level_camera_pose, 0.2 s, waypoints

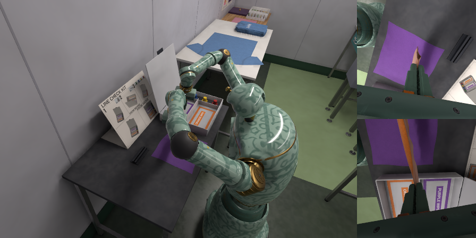R 75 759 962, -1 100 0, -97 -1 23, 2. L 22 760 752, 1 100 -1, -97 1 22, 2. Base. Camera 1765, 4 66 75, 100 -6 0
R519690490499600500403499523002 L505690438501600499403501522002 B500500500

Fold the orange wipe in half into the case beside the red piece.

R519690491499600500403499523000 L505690438501600499403501522003 B498490493
